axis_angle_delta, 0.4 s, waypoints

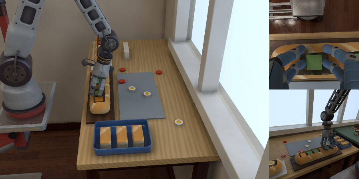R 573 73 83, -29 0 -96, 1 100 0, 34, tips 18 -25 147, 18 25 146, -18 26 147, -18 -26 146. Base. Camera 651 -1032 779, 8 84 -54, 100 -9 0

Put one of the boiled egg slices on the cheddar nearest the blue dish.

position: 0.0 0.0 0.2; rotation: 0.32 0.93 -0.17 0.7; gripper: 4.1; thumb: 0.0 -0.4 0.0; index: 0.0 0.3 0.0; middle: 0.0 0.2 0.0; ring: 0.0 -0.3 0.0
base: 0.0 0.0 0.0
